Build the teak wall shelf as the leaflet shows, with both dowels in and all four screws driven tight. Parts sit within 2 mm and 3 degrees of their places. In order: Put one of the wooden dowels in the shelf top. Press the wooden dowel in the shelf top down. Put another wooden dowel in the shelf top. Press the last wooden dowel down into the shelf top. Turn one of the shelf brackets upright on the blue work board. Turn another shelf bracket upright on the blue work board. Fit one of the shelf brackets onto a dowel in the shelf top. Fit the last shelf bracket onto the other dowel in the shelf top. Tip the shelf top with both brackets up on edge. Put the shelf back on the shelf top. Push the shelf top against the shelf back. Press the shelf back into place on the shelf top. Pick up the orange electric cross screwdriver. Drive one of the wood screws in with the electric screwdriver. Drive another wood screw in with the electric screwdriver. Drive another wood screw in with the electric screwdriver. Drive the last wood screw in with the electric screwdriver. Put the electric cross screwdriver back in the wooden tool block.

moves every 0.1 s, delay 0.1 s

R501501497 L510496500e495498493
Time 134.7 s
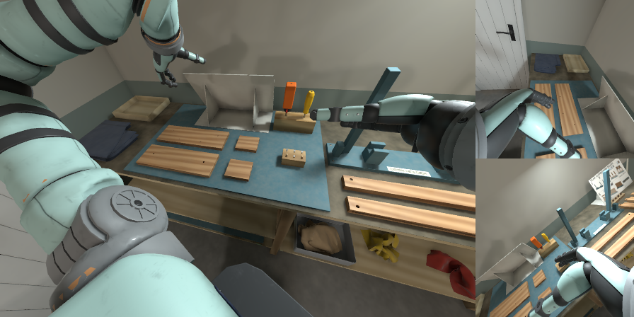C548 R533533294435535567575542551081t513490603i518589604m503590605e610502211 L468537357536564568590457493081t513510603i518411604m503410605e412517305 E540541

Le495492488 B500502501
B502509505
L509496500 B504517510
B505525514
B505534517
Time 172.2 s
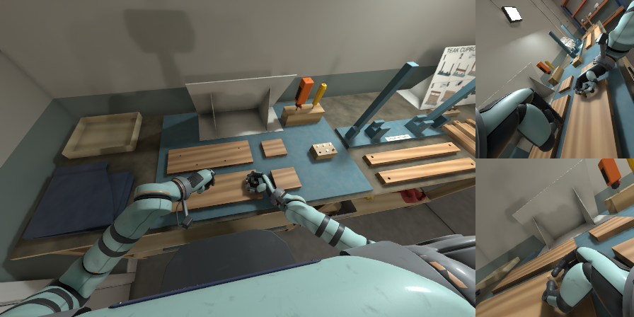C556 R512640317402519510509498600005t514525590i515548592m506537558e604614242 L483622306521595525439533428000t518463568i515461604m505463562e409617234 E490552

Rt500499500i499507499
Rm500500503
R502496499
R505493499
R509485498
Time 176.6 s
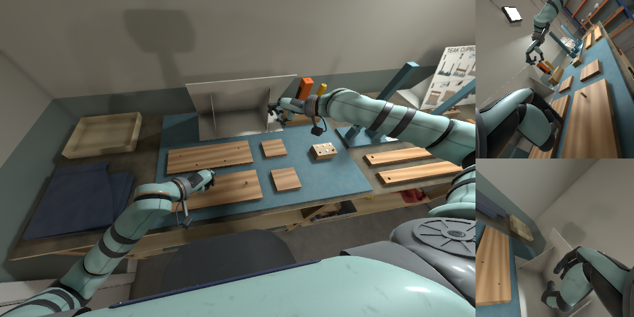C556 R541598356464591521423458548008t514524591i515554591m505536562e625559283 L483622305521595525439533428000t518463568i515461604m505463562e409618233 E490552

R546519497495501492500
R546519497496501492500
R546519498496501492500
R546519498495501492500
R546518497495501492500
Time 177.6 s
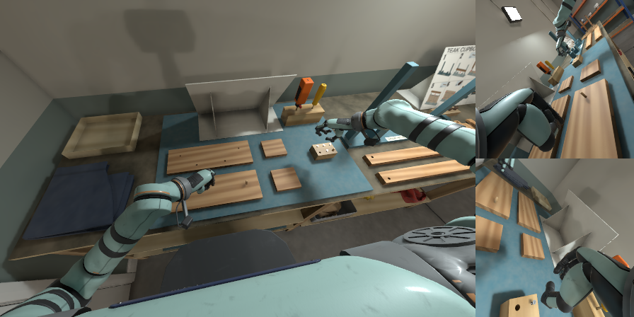C556 R591620354490599506418488555009t514524591i515554591m505536562e631558272 L483622305521595525439532428000t518463568i515461604m505463562e409618233 E490552

R541517498495501493500
R525510498497500495500
R509502498
hold
hold
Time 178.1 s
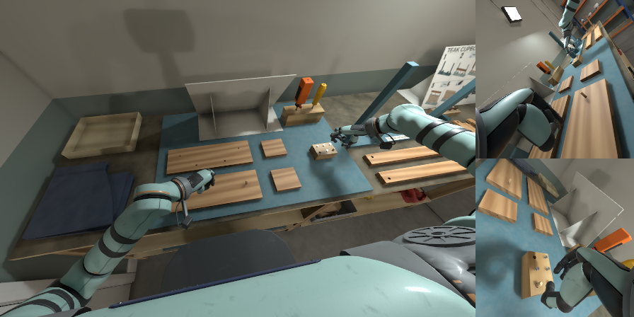C556 R608628353499600500418499557009t514524591i515554591m505536562e630561273 L483622305521595525439532428000t518463568i515461604m505463562e409618233 E490552

hold
hold
hold
hold
R498498500
hold
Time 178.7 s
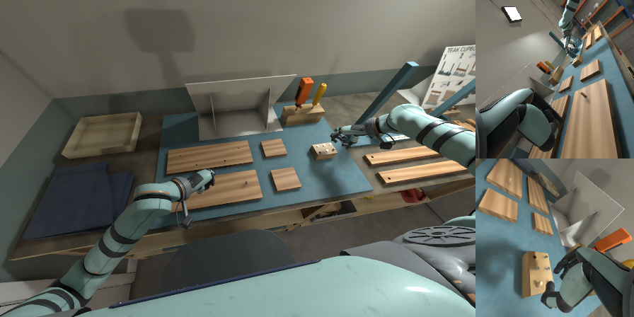C556 R608628353499600500418500557009t514524591i515554591m505536562e630561273 L483622305521595525439532428000t518463568i515461604m505463562e409618233 E490552

hold
hold
L518504505
L537509512
R500498499 L544511514
L544511514
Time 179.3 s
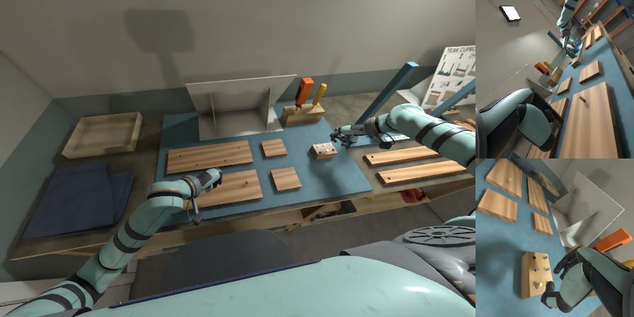C556 R608627353500600500418500557009t514524591i515554591m505536562e630561273 L491625308521595525439532428000t518463568i515461604m505463562e417620237 E490552

L543510513500500499500e532502521
L540509511e519494529
L524505507e506492525
L507501502e498495513
Le497498506
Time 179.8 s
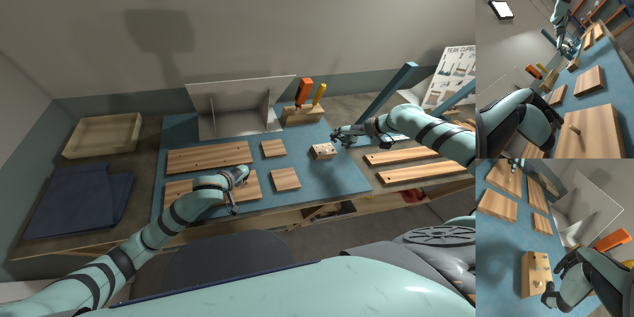C556 R608628353499600500418500557009t514524591i515554591m505536562e629561273 L512631315521595524439532428000t518463568i515461604m505463562e429620249 E490552

hold
hold
hold
L500503500
L500507501
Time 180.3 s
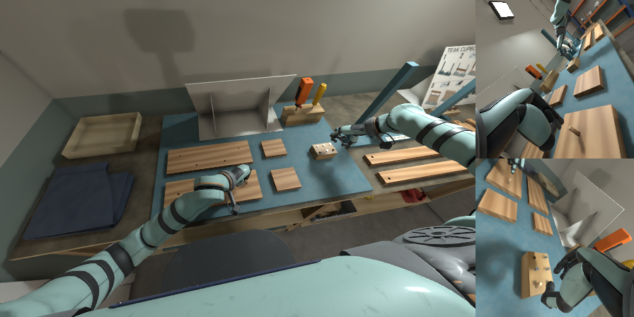C556 R608627353499600500418499557009t514524591i515554591m505536562e630560273 L512631315521595525439533428000t518463568i515461604m505463562e429620250 E490552

L499509500
L499509499
L499509499
L499509499
L499510499500500501500
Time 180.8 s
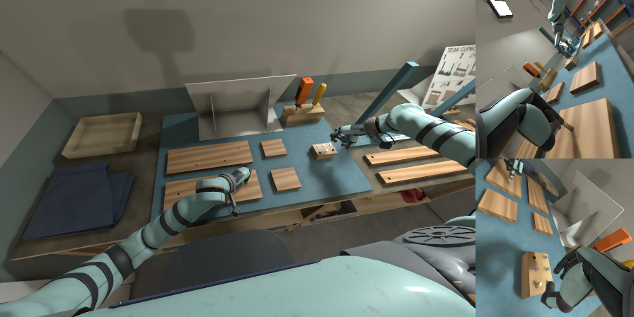C556 R608627353499600500418499557009t514524591i515554591m505536562e630560273 L512636316522594525439533428000t518463568i515461604m505463562e428620249 E490552

L499512499
L499511499i499498501
hold
hold
R500511500500501499500 L499497500
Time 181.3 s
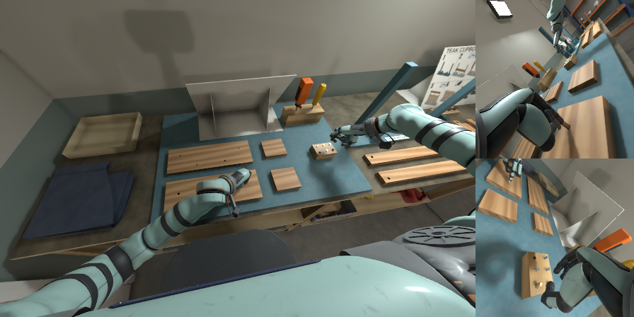C556 R608627353499600500418499557009t514524591i515554591m505536562e630561274 L512637316521594525439533428000t518463568i514460605m505463562e428620249 E490552

R501522501 L499487500
R501520501 L500478501
R500514499 L500474499
R499510497 L499482498
R499507497 Li500501500
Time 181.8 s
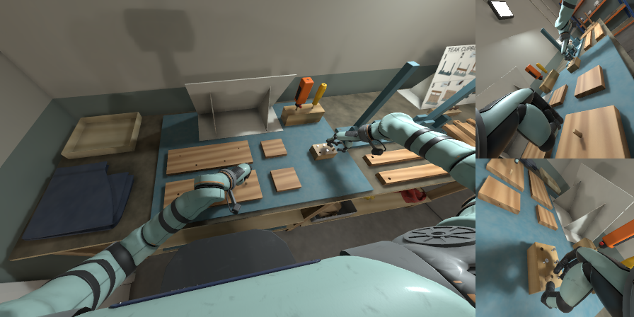C556 R609638353500600500418500558009t514524591i515554591m505536562e628567274 L512629315521595525439532428000t518463568i514459605m505463562e430619251 E490552

hold
R499500499
Rt500503500i500498501
Rt500505500i500496501
Ri500495501
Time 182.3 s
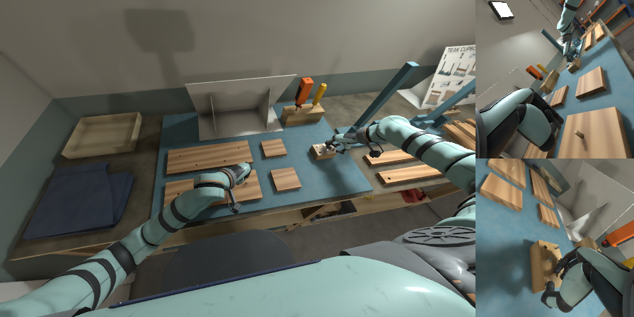C556 R609639353500600500418500558007t514525591i515554592m505536562e628568274 L512629316521595525439532428000t518463568i515461604m505463562e430619251 E490552

R499498499i500495500
Ri500499500
Rt500501500i500500499
Rt500502500
Rt500504500
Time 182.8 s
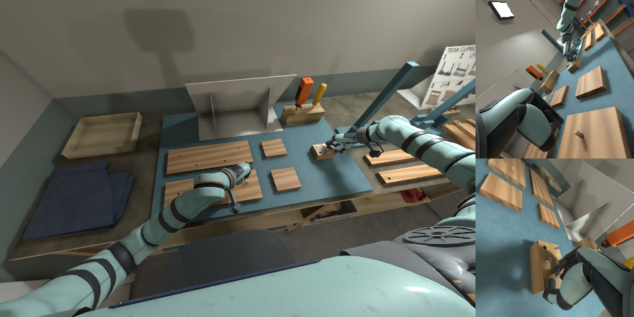C556 R609639353500600500418500558002t514529591i515550592m505536562e628568274 L512629316521595525439532428000t518463568i515461604m505463562e430619251 E490552

hold
Rt500504500
Rt500500499i500499500
Rt501501498i501497499m500500499
Rm500500497
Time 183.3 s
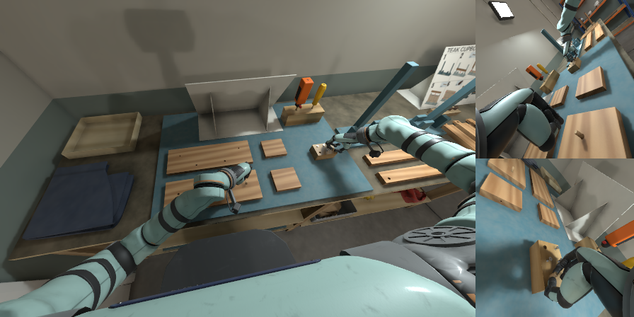C556 R609639353500600500418500558000t514532591i515550592m505536562e628568274 L512628316521595525439532428000t518463568i515461604m505463562e430619251 E490552

hold
Rm500500497
Rm500500498
hold
Rm500500499
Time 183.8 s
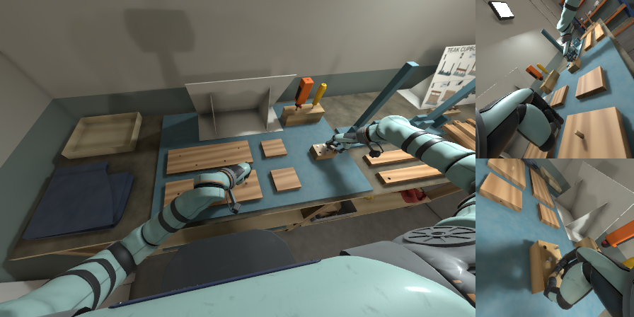C556 R609639353500600500418500558000t515532590i516549591m505537558e628568274 L512629316521595525439532428000t518463568i515461604m505463562e430619251 E490552

hold
hold
hold
hold
R499487499 L479497494
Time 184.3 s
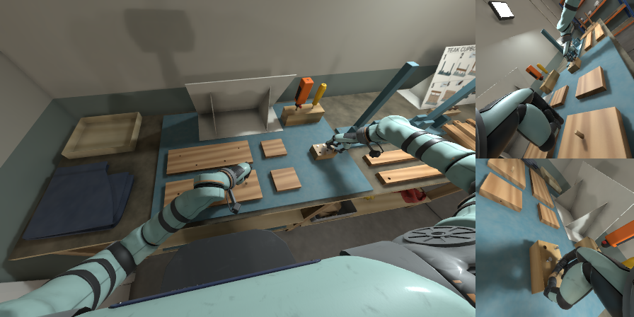C556 R609639353500600500418500558000t515532590i516549591m505537558e628568274 L512629316521595525439532428000t518463568i515461604m505463562e430619251 E490552

R499477499 L459496489
R498473498 L451496487
R495474497e504481498 L451496488
R479485492500501500500t500501500 L452496488
R461496488 L453496488500500500500e454479480
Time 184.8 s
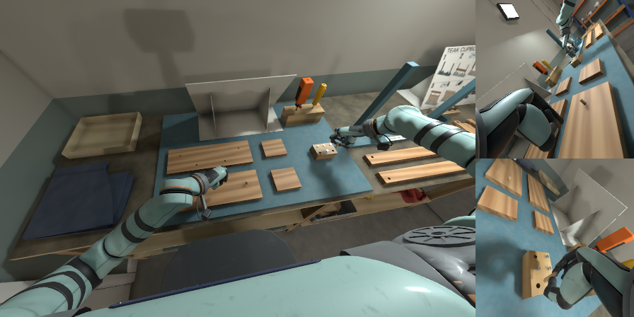C556 R607628353501600500419500558000t515532590i516549591m505537558e630561273 L491627311521595525439533428000t518463568i515461604m505463562e412617243 E490552

R453500485500501501500 L453496489
R451500484t500502499i500498499m500500499 L452496489
R451500484 L452496488
R451500484 L453496488
R452500484500501501500m500500499 L453496488
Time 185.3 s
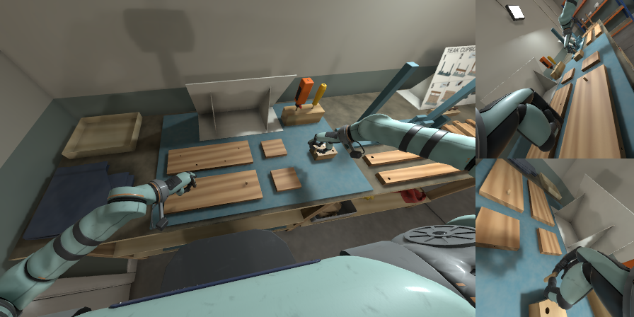C556 R579629344500600500419500559000t515532590i516549591m505537557e631556274 L462625304521595525439533428000t518463568i515461604m505463562e384598227 E490552

R452501484 L453496488
R451501484 L453496489
R452501485500501501500 L453496489
R452501485 L454496488
R454500485 L458497488500501499500
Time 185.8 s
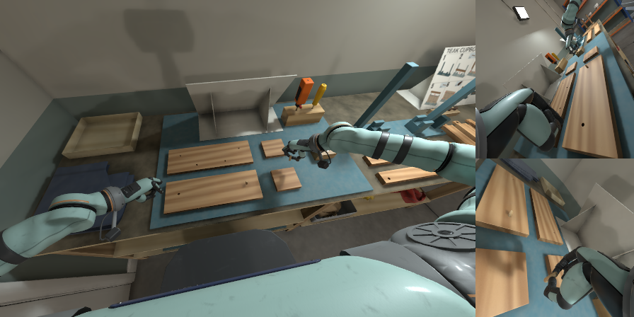C556 R552631336499600500420499560000t515532590i516549591m505537556e626564280 L436623298521595525439533428000t518463568i515461604m505463562e370567216 E490552

R465499488 L468497491
R477499492501501501500e494509506 L474498497501499501500e498449519
R482500494e492514505 L479497497e501461515
R482500493 L482496494500500500500e502472506
R480500492 L484498493
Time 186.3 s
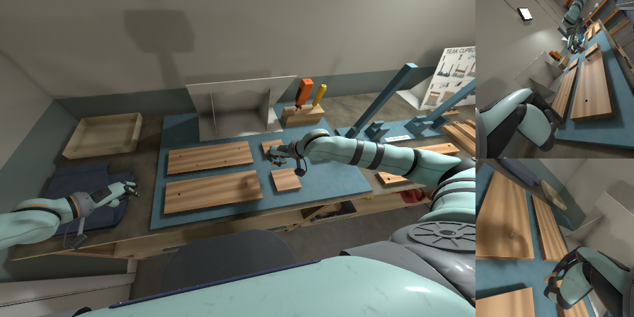C556 R537631331499600501421498561000t515532590i516549591m505537556e621574285 L421622295521594526439534428000t518463568i515461604m505463562e368540222 E490552

R470499490 L490499495
R459501486 L497499497499500500500
R453501484500501501500
R452501485
R453501485
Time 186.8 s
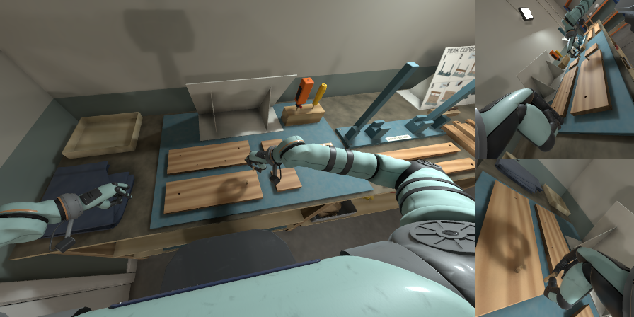C556 R518632326498600501422498562000t515532590i516549591m505537556e611585291 L419622294521594525439533428000t518463568i515461604m505463562e369537222 E490552

R453500484500501500500 L501499499
R453500484
R453501484
R453500484500501501500
R453500484
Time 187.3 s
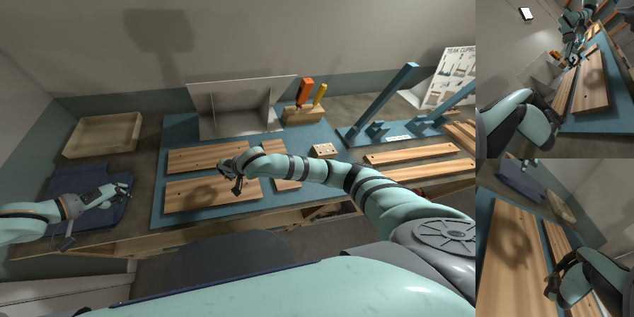C556 R491633317498600500422498563000t515532590i516549591m505537556e587598298 L419622294521594525439533428000t518463568i515461604m505463562e369538222 E490552

R453501484
R453500485501501501500
R454501484
R455500485
R461500487
